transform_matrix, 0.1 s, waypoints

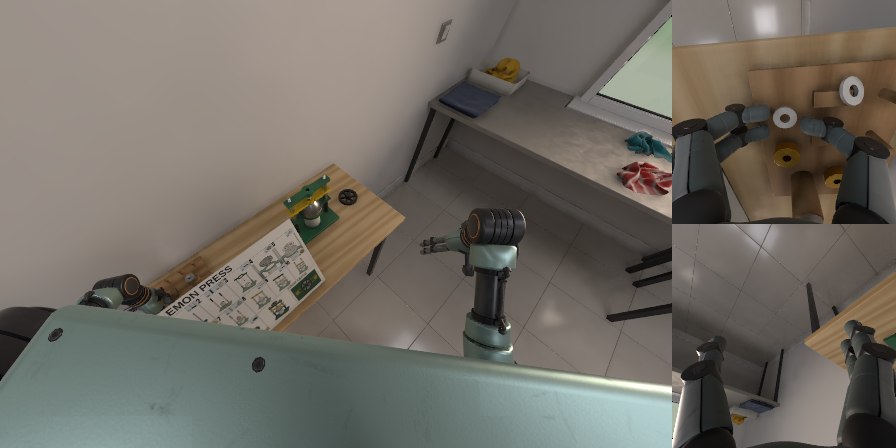R 436 -283 264, 27 -11 -96, 1 99 -12, 126, tips 0 -75 146, 12 74 147, -12 74 147. L 219 604 14, 0 0 -100, 74 68 0, 29, tips 0 25 129, 12 -22 130, -12 -22 130. Base. Camera 121 10 843, 53 6 -85, 12 -99 0
right matrix: -0.962 0.012 0.272 0.436 -0.020 0.993 -0.114 -0.283 -0.272 -0.115 -0.955 0.264; gripper: 0.126; thumb: 0.000 -0.075 0.146; index: 0.012 0.074 0.147; middle: -0.012 0.074 0.147
left matrix: -0.678 0.735 0.001 0.219 0.735 0.678 -0.001 0.604 -0.001 0.000 -1.000 0.014; gripper: 0.029; thumb: 0.000 0.025 0.129; index: 0.012 -0.022 0.130; middle: -0.012 -0.022 0.130
base: 0.000 0.000 0.000

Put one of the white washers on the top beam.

right matrix: -0.962 0.012 0.273 0.436 -0.020 0.993 -0.114 -0.283 -0.272 -0.115 -0.955 0.264
left matrix: -0.679 0.734 0.003 0.219 0.734 0.679 0.005 0.605 0.002 0.005 -1.000 0.011; gripper: 0.020; thumb: 0.000 0.020 0.129; index: 0.012 -0.015 0.130; middle: -0.012 -0.015 0.130
base: 0.000 0.000 0.001
